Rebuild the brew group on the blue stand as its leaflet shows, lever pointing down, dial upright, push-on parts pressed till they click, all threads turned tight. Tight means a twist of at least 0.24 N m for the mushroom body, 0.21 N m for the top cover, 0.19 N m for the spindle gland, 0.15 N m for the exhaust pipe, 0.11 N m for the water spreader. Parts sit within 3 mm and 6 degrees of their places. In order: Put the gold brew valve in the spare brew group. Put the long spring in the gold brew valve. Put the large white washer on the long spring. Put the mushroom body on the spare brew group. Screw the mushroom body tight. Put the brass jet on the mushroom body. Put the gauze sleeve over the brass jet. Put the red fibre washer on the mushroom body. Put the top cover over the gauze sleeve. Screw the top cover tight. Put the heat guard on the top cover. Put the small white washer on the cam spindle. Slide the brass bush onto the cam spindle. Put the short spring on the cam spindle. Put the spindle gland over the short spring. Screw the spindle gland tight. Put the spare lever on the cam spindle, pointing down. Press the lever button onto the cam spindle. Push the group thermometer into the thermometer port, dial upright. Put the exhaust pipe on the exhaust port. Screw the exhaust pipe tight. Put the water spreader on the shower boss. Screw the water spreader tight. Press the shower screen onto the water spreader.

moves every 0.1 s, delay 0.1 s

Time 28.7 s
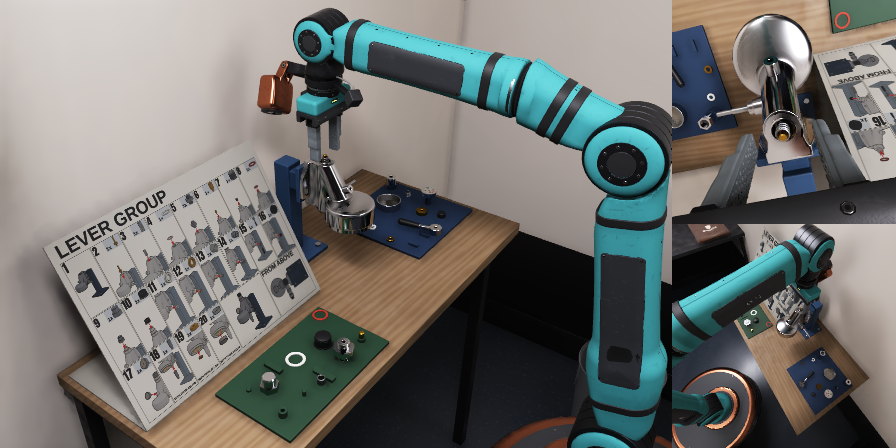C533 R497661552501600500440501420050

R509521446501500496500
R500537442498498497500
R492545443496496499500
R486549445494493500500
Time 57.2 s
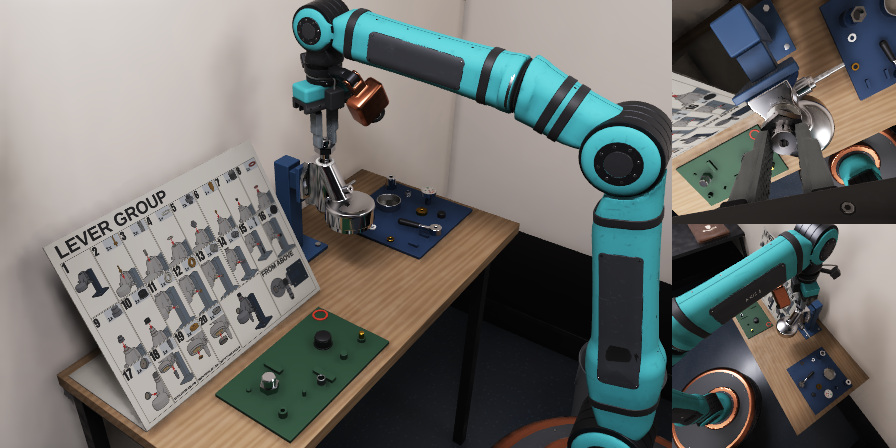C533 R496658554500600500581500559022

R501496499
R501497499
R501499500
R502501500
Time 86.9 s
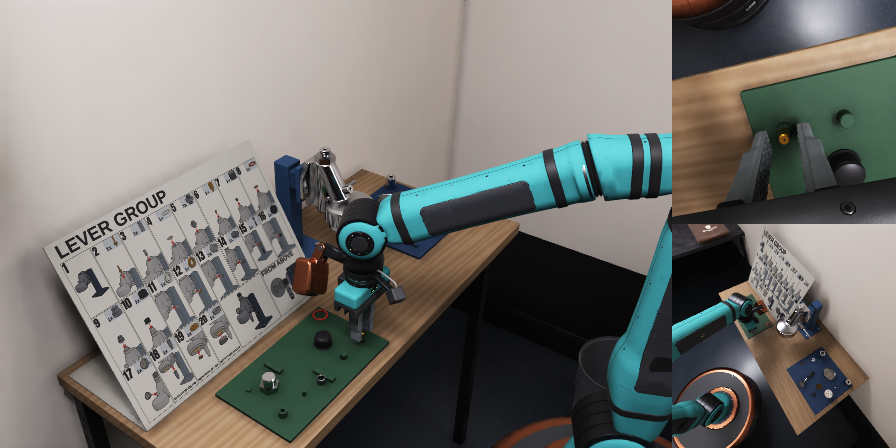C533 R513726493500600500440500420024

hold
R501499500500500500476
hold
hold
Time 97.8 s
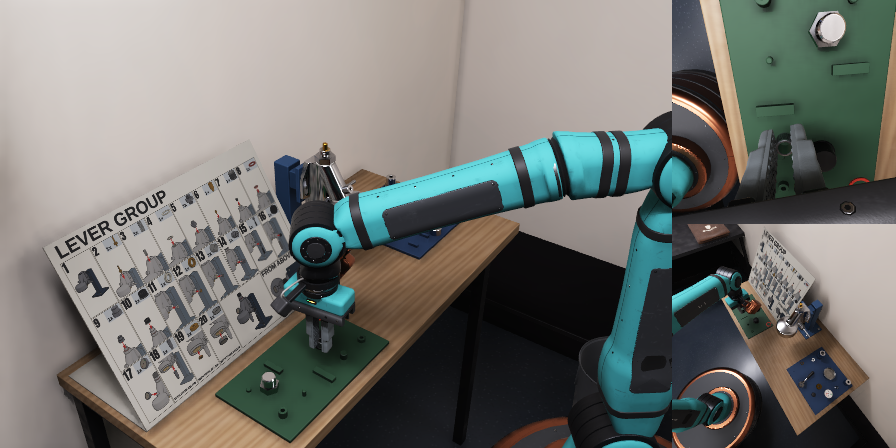C533 R494710477501600499409501541014

R504447554500471499500
R504447554500471500500
R504447555500471500500
R504448556500470500500
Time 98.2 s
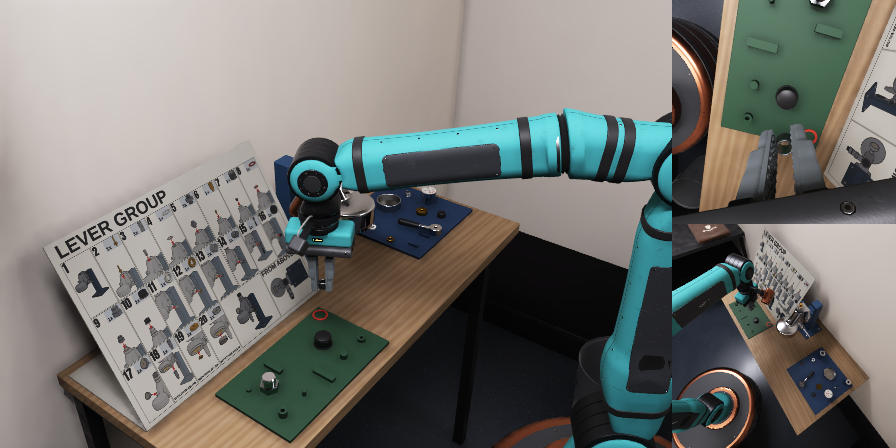C533 R495692496502600498400502508014

R503449556500470500500
R504449556500470500500
R504449557500470500500
R504450557500469500500
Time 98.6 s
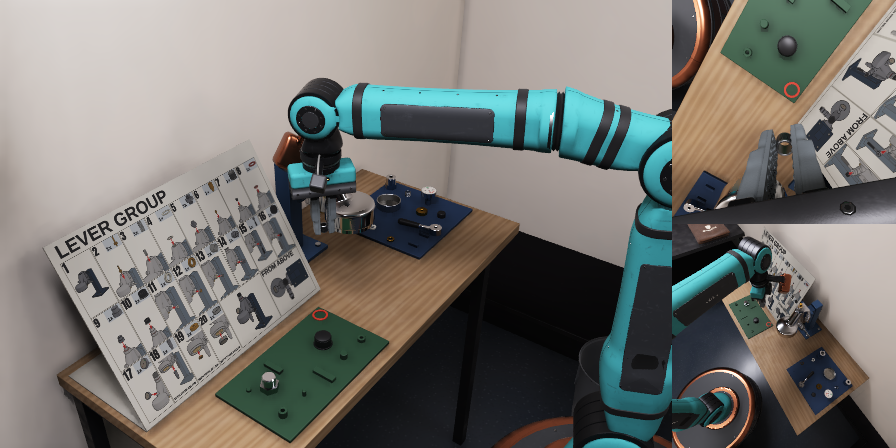C533 R496675515502600498404502472014

R503450557500469501500
R502453559500469501500
R502456560501470502500
R502463560501472501500
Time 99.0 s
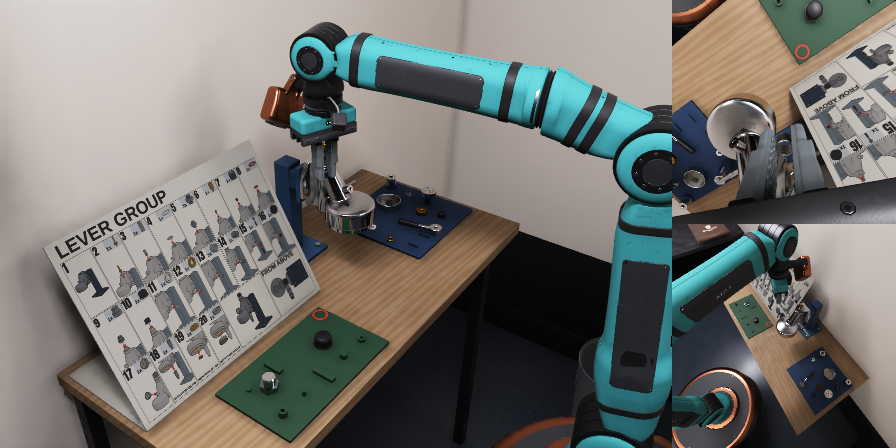C533 R497659535501600499421500439014

R502472556501475501500
R501486544501480501500
R501499531501486501500
R502509517
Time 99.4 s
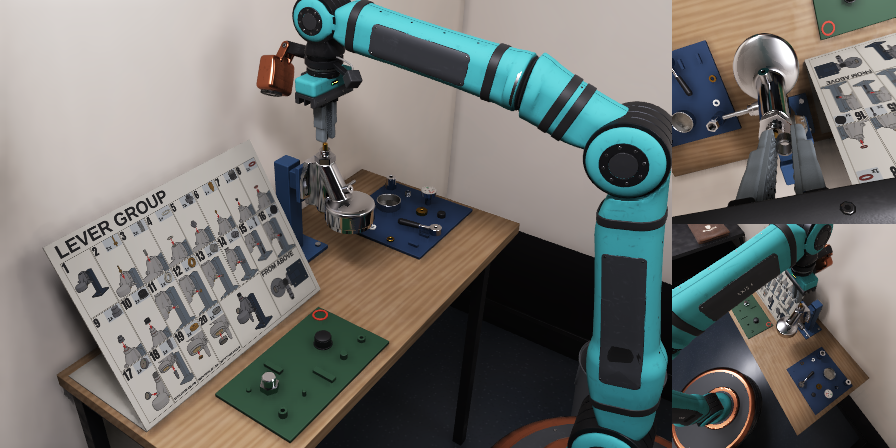C533 R497652551500600500439500421014

R502514507
R501514502
R501510500
R501505500
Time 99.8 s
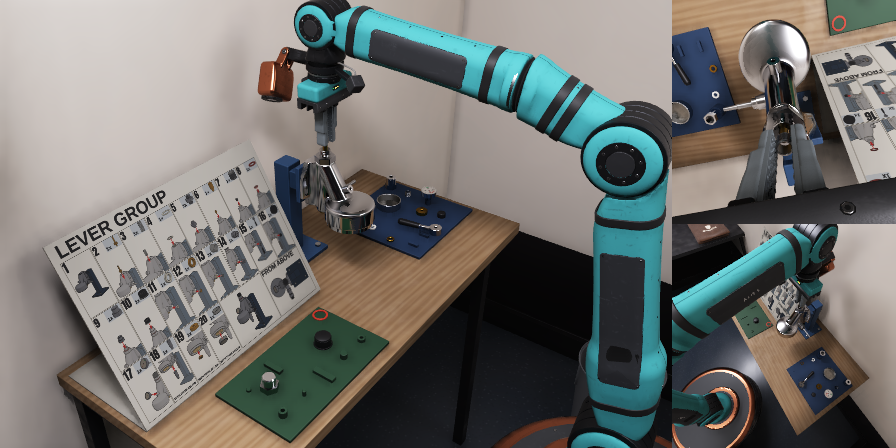C533 R497657553500600500441500420014

hold
hold
R502499500
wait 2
R502502500
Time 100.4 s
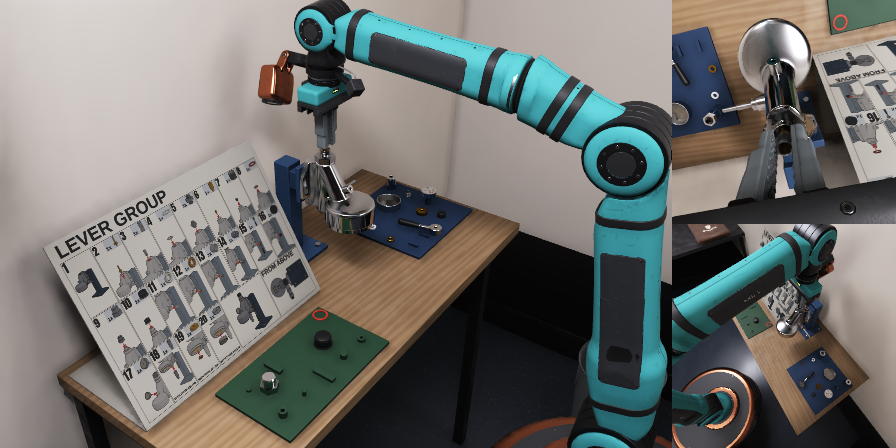C533 R497658553500600500440500420014

R502505500
R502506500
R501504500
R501502500
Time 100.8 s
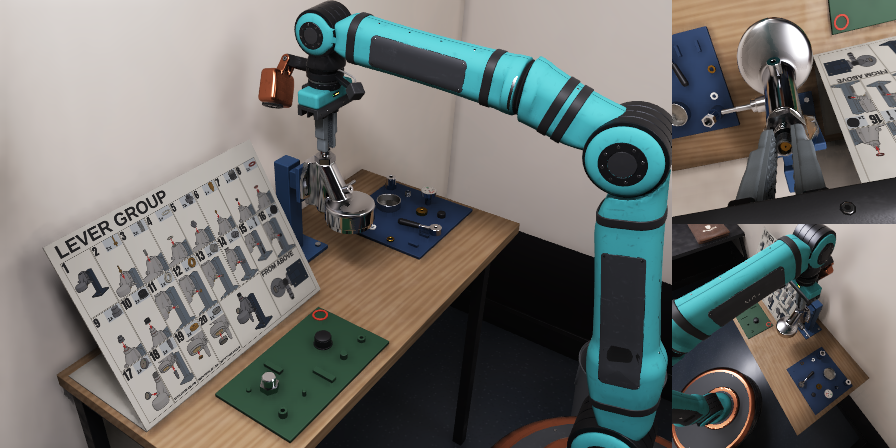C533 R497660553500600500440500420014

R501500500500500500509
hold
hold
hold
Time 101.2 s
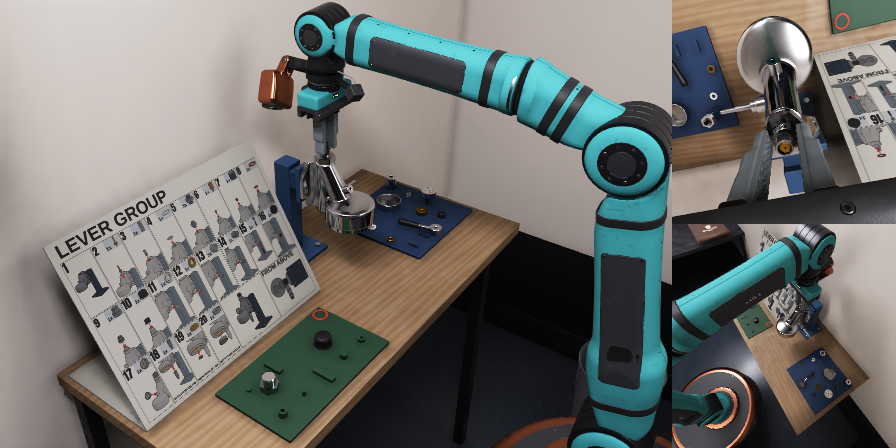C533 R497660554500600500440500420023

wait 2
R502489499500500500521
R503481497
R509480488498498499500
R515489477497495497500
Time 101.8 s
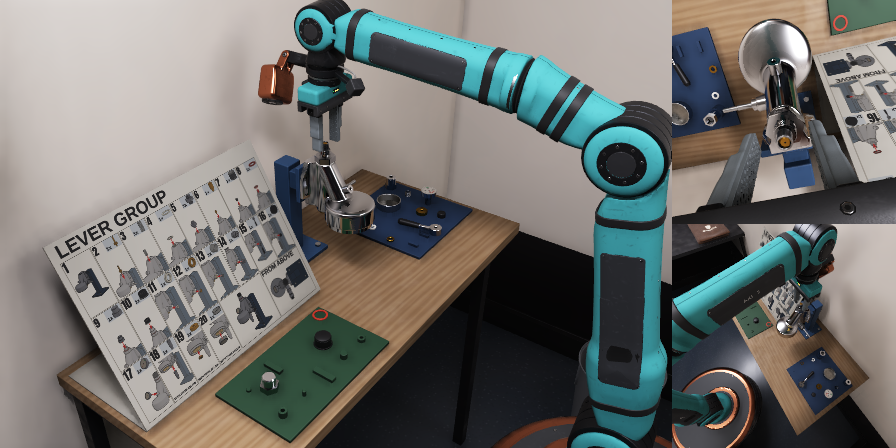C533 R497656552500600500441500419044

R517505463498489497500
R512521455500484499500
R500538452504478503500
R487549454508474506500
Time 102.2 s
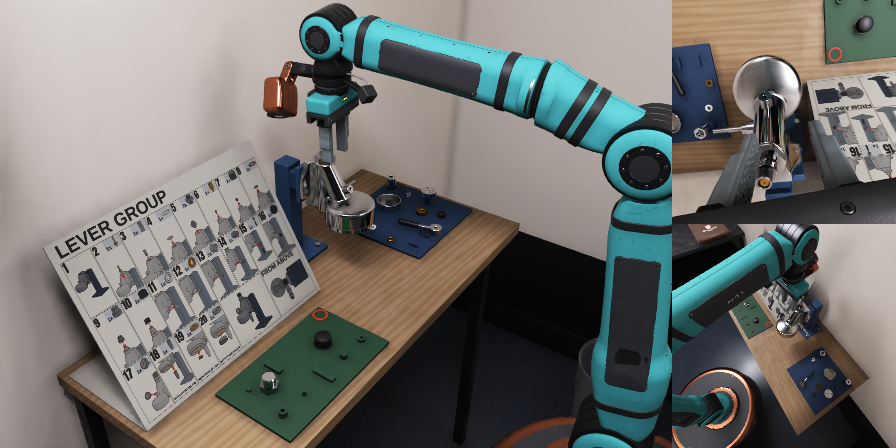C533 R501660541503600499452500412044

R480557458509473507500
R479560461508474505500
R484565464504478501500
R490568467500482497500
